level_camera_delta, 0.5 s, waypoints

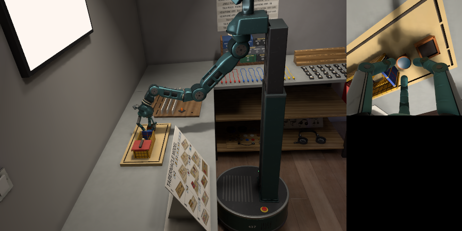R -258 912 1527, -1 100 -1, 92 1 40, 47, tips 0 -31 152, 27 16 153, -27 16 152. Base. Camera 992, -6 48 87, 99 11 0

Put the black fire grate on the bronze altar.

R502491504501500500487t500506500i495496500m505498500 B500500500
